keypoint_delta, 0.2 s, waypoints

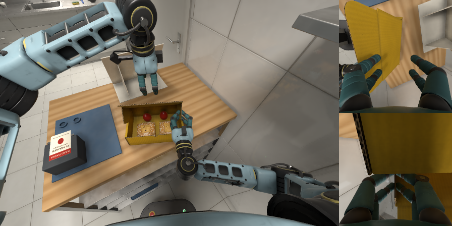R 45 456 342, -4 4 100, -100 -4 -4, 0, tips 19 -7 130, 19 6 130, -19 6 130, -19 -7 129. L -70 296 365, -2 98 20, -12 -21 97, 61, tips 18 39 131, 19 -38 131, -19 -39 131, -19 39 131. Base. Head -6 52. Camera 1481, 0 79 61, 100 0 0

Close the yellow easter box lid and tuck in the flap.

R500501502500500500500500500t500521488i500469477m500470478r500530479 L521509501503498506498500496i500500500m500500500r500500500 B500500500
